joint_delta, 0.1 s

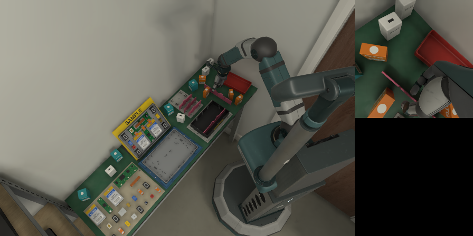R joints -9 50 98 33 69, 552 116 849, -31 52 -80, 40 -69 -60, 4, tips 17 28 124, 19 51 107, 6 43 71. Torso joints 689. Base. Camera -253 566 2134, 47 -12 -87, -32 -95 -5

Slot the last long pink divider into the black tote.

R497513497489502501t500500500i500500500m500500500 B500500500
